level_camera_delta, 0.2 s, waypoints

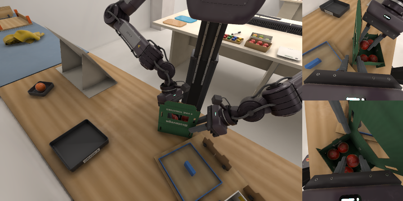R 110 516 435, 22 89 -40, -71 -14 -69, 40. L 173 487 366, -68 71 19, 27 0 96, 24. Base. Camera 1373, 1 69 72, 100 -2 0

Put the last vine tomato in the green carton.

R498519498500500500499 L500500500 B500500500
